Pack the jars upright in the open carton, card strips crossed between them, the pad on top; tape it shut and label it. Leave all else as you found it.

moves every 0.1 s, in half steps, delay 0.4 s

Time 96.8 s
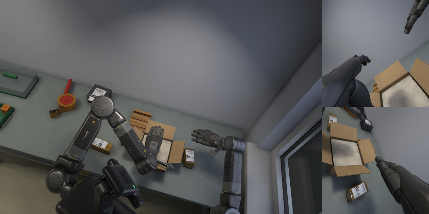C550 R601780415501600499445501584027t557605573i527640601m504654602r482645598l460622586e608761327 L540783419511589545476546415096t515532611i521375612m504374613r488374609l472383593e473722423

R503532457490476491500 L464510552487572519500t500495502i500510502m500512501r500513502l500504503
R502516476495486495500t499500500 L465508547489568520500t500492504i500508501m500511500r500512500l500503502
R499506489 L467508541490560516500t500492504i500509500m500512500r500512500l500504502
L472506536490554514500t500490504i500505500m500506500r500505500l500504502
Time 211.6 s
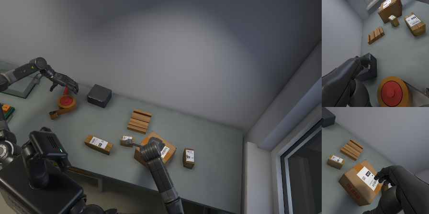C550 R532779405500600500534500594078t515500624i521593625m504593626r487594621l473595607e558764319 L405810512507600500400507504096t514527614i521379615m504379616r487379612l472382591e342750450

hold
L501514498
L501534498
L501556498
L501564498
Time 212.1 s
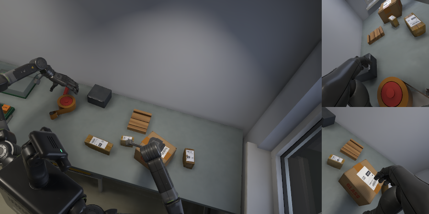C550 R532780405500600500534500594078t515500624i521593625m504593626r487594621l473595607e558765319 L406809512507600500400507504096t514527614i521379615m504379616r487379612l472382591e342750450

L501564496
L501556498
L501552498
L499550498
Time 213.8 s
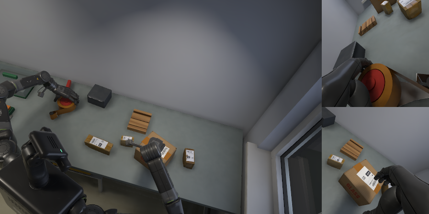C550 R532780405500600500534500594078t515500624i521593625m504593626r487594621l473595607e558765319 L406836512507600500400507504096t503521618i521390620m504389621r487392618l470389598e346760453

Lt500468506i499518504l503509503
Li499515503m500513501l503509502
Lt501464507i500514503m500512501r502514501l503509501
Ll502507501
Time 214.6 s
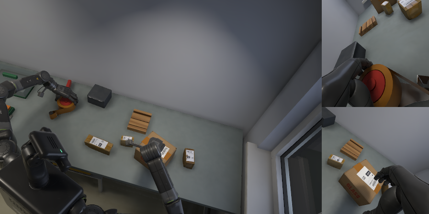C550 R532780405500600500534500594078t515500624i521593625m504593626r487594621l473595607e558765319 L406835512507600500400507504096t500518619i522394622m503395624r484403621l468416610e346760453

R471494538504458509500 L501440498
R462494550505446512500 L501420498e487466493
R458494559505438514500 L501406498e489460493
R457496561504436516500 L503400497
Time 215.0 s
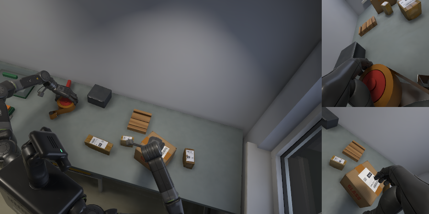C550 R531780407498600500529500596078t515500624i521593625m504593626r487594621l473595607e558765319 L406834511507600500400507504096t501517619i522394622m503395624r485403621l467417611e346759453

R459494564506434516500 L503402495
R457494563506434516500 L510410486500504500500
R457494563506434516500 L519418476500508500500
R457494563506434516500 L531432461500512500500
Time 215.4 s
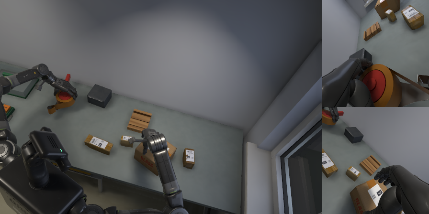C550 R523779418490599500491499600078t515500624i521593625m504593626r487594621l473595607e557768328 L406819512507600500400507504096t501517619i522394622m503395624r485403621l467417611e343754451

R457494563506434516500 L540444449500514500500
R458494559507438514500 L553458433500518500500
R464494552505446512500 L562470421500522500500
R473496540504458509500 L570478413500524500500
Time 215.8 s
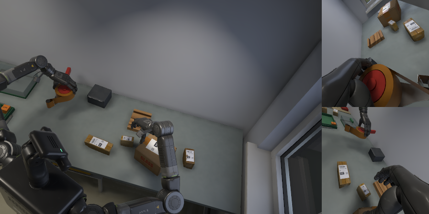C550 R514778431479598496448492585078t515500624i521593625m504593626r487594621l473595607e553771345 L408803509507600500401507507096t501517619i522394622m503395624r485403621l467417611e341748449

R483496525505472505500 L573480412500524500500e517482506
R491498512503484503500 L573480410500524500500e523476508
L574480408500526500500
L573480410500526500500
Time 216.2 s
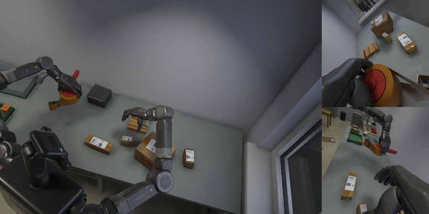C550 R506777443472596489420483557078t515500624i521593625m504593626r487594621l473595607e542770365 L419796495507600499402507520096t501517619i523394622m503395624r485403621l467417611e340745448

L573482410500526500500
L573482410500524500500
L571482409501524498500
L571480409501526498500e558474515
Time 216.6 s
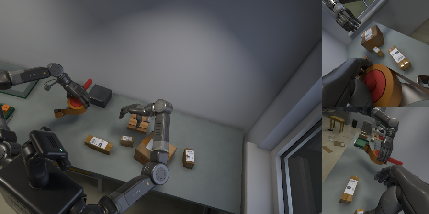C550 R504777445472595488415481548078t515500624i521593625m504593626r487594621l473595607e537768373 L434793478506600498407507537096t501517619i523394622m503395624r485403621l467417611e344741449

L571480411500526500500e564474515
L573480410500526500500e573470513
L573482410500524500500
L573482412501524498500
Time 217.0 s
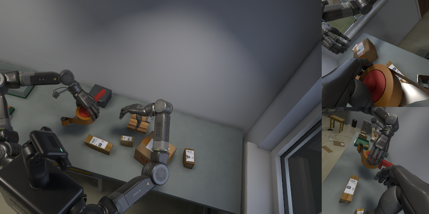C550 R504777446472595488415481549078t515500624i521593625m504593626r487594621l473595607e537768373 L448790461506600497415507552096t501516619i523394622m503395624r485403621l467417611e353737453

L571482409501524498500
L568482414501524498500
L564482420500522500500
L552486435500518500500
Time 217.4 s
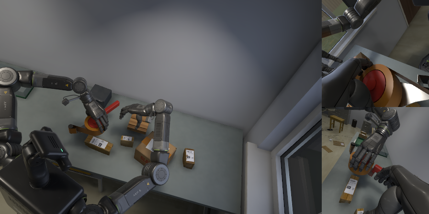C550 R504777446472595488415481549078t515500624i521593625m504593626r487594621l473595607e537768373 L463787443505600496426506567096t501516619i523394622m503395624r485403621l467417611e367732455

L535488453500512500500
L517492475501508498500
hold
L501496498
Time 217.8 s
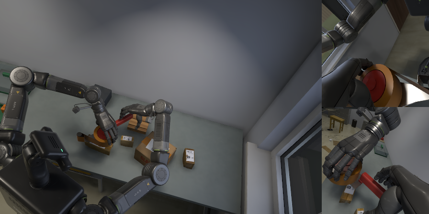C550 R504777445472595488415481549078t515500624i521593625m504593626r487594621l473595607e537768373 L476785427504600495437506578096t501516619i523394622m503395624r485403621l467417611e384728456

hold
hold
L499494498
hold
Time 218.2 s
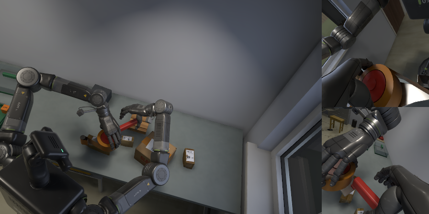C550 R504777445472595488415481549078t515500624i521593625m504593626r487594621l473595607e537768373 L480784422504600495441507581096t501516619i523394622m503395624r485403621l467417611e391728455

hold
L496496499
hold
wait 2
R495510495502502501500
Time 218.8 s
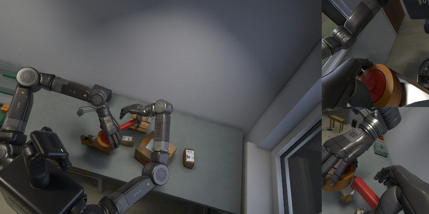C550 R504777445472595488415481549078t515500624i521593625m504593626r487594621l473595607e537768373 L480784422504600495441507581096t501516619i523394622m503395624r485403621l467417611e391728455

R492526492504502501500
R488540491504502501500
R486546492504502501500
R484546492
R486544492e504528485
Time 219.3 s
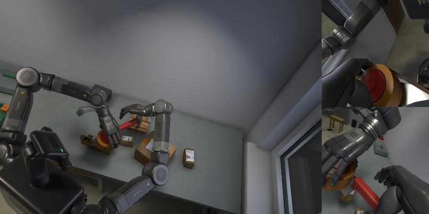C550 R504777445471595488415481549078t515500624i521593625m504593626r487594621l473595607e537769372 L480784422504600495441507581096t501516619i523394622m503395624r485403621l467417611e390728455

R485540494e503522488
R485540494
R487534495
R491526496 L499494498
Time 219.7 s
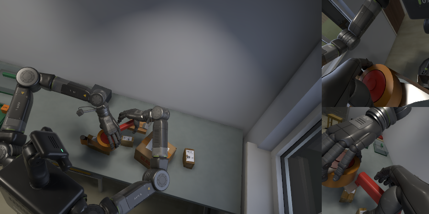C550 R501787444471595491416479550078t515500624i521593625m504593626r487594621l473595607e539776369 L480784422504600495441507581096t501516619i523394622m503395624r485403621l467417611e390728455

R495514497
hold
hold
hold
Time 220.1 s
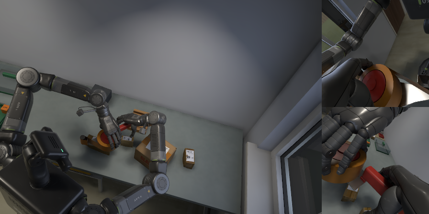C550 R499795443471595491416479550078t515500624i521593625m504593626r487594621l473595607e539781366 L480784422504600495441507581096t501516619i523394622m503395624r485403621l467417611e390728455

hold
hold
R498496499
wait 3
Ri500486500m500486500r500485500l497498501
Ri501485501m499488501r498485501l496487504
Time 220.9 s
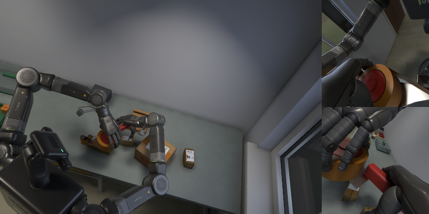C550 R498797443471595491416479550078t515500624i521593625m504593626r487594621l473595607e539782366 L480784422504600495441507581096t501516619i523394622m503395624r485403621l467417611e390728455

Ri502482500m499484498r497483499l497484505
Ri502483498m500483496r499483497l498484504
Ri501483497m501484495r501484496l500484502
Ri500483496m501484494r502484495l502484501
Ri499484494m501485493r502485494l504485500
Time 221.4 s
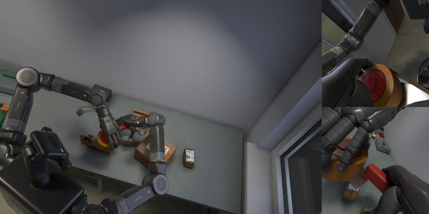C550 R498797443471595491416479550068t515500624i521583626m504584626r487583622l470592609e539782366 L480784422504600495441507581096t501516619i523394622m503395624r485403621l467417611e390728455

R499498498i499484493m501486492r502486493l505486498
Ri498485492m500487491r502486492l506486497
Ri497486492m500488491r502487491l506486496
Ri497487491m500489490r502488491l506487495
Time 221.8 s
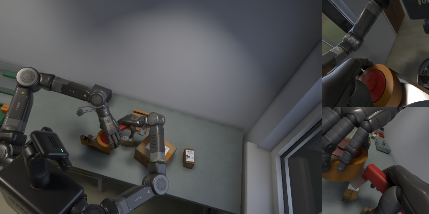C550 R498797443471595491416479550049t515500624i523562623m504565621r486563618l469570613e539782366 L480784422504600495441507581096t501516619i523394622m503395624r485403621l467417611e390728455

Ri497487490m501489489r502489490l505487494
Ri497490492m500490489r501490489l505489494
Ri499489490m501491488r501491489l500503500
Ri499491490m500492488r501492488l502497497
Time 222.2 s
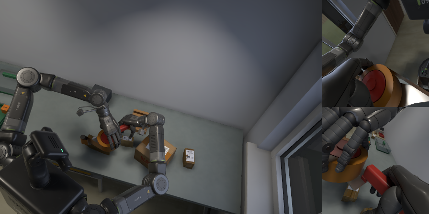C550 R498797443471595491416479550032t515500624i522547616m505548610r489545608l476552610e539782366 L480784422504600494442507581096t499516619i523394622m504395624r485402621l467416611e391728455

Ri500489489m500493488r501493488l503495496
Ri499490488m500496489r501494488l504492494
Ri499491488m500498492r500497490l503495495
Ri498492488m500500494r500499492l503497496
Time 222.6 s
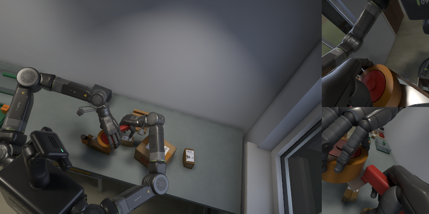C550 R498797443471595491416479550021t515500624i520537608m505535596r491532595l480539604e539782366 L480784422505600494443507582096t497515619i524394622m504394624r485401621l467416610e391728455

Ri497493489m500500493r500501494l503498496
Ri496495490m500500493r500501494l503498496
Ri497496491m500500492r500501494l502498496
Ri498497492m500500492r500501493l503498496
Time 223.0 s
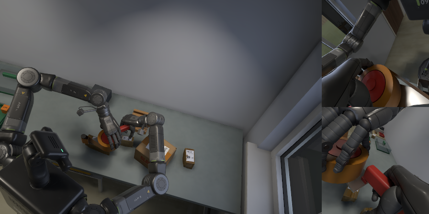C550 R498797443471595491416480550015t515499624i519530599m505528583r492525581l481534599e539782366 L480784422505600494443507582096t496515619i524394622m504394624r485401621l467415610e391728455

Rt500501500i499497494m500500492r500500493l503498495
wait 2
Rt495512499i502501496m500502495r500502495l502502498
Rt496522500l503499495
Rt498519500l503498495
Rt501507501l503497494
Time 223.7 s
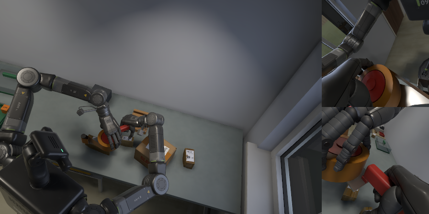C550 R498797443472596492415480550013t515501624i517529591m505529580r492526575l482529591e539782366 L480783422505600494443507582096t496515619i524394622m504394624r485401621l467415610e391728455

Rt501495500i500499497r500500494l503499494
Rt499492500i501500497
Rt498494500l503500495
hold
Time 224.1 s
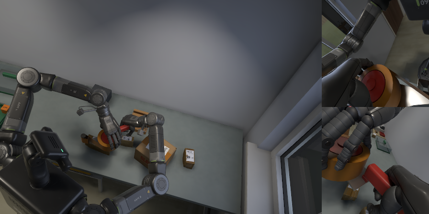C550 R498797443473596491415480549000t511519624i519531589m505530580r492527576l482528587e539782366 L480783422504600495443507582096t495515618i524394622m504394624r485401621l467415610e391728455

hold
hold
L496504501t503475507i499510503m499510501r501510501l502505501
Lt501492503i499503501m500503500r500504501l501502500
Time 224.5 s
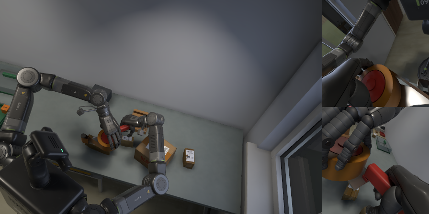C550 R498798443473596491415480549004t511512625i520532588m505531580r492527576l482527581e539782366 L480783422504600495443507582096t495515618i524394622m504394624r485401621l467415610e391728455

Lt500500499i500499500m500499500r500499500l500499500
Lt500499500i500499499m500499500r500499500l501501500
Lt501500500i500499499m500498500r500498500l500498500
Lt502502499i500498498m500498500r500498500l501500500
Lt504504498i499493496m499494498r500496500l501496499
Lt513510496i498484489m499487491r502488496l503488495
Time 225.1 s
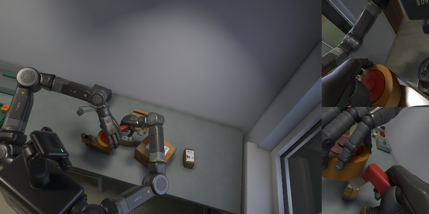C550 R498798443473596491415480549005t510511625i520532588m505531581r492527576l482527581e539782366 L480784422504600495443507582096t493517617i524392622m505393624r485399621l466413610e391728455

L499500498t521509496i497485491m500489493r502484493l504479489
Lt516505499i498491495m500494495r502486493l503476485
Ri500500498l502500495 Lt510500502i499499501m500499500l503483488
Ri501500498m500501495 Lt505499503i499503503l502493494
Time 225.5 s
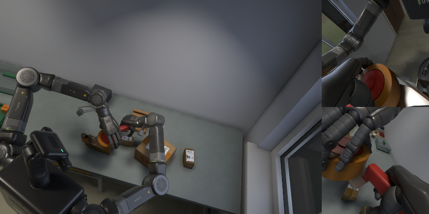C550 R498797443472596492415480549005t510511625i520532588m505531581r492527576l482527581e539782366 L480784422504600495442507581096t496521615i524388618m504388623r485396621l466409609e390728455

Ri501501498l502500495 Lt502499501i499504504l501497497
Rl502501495 Lt496498499i500504503
Ri501501498m500501495l502501495 Lt498498500
Rl502501495
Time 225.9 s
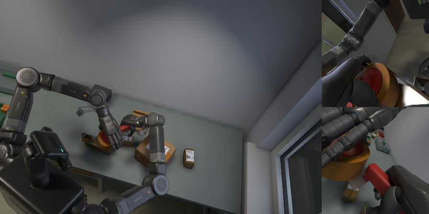C550 R498797443471595492416479549005t510511625i520532587m505531580r492527576l482527579e539782366 L480784422504600495441507581096t515528616i522376612m504380617r488380614l471385594e390728455

hold
Rl502501495 Lt501500500
Ri501501498m500501495l503501494
Lt501500500
